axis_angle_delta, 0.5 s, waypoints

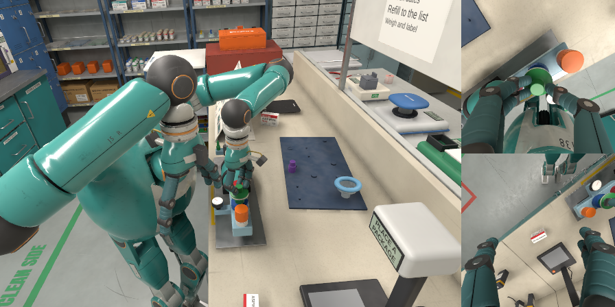R 384 -214 325, 0 0 -100, 0 100 0, 126, tips 0 -75 146, 12 74 147, -12 74 147. L 340 37 161, -1 3 -100, -4 -100 -2, 21, tips 0 19 144, 12 -18 146, -12 -18 146. Base. Camera 671 -517 694, -45 71 -54, 86 51 -5

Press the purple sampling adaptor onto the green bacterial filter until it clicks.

right position: 0.0 0.0 0.0
left position: 0.6 4.3 3.4; rotation: -0.16 -0.03 -0.99 8.3; gripper: 3.3; thumb: 0.0 0.6 0.2; index: 0.0 -0.7 0.1; middle: 0.0 -0.7 0.0
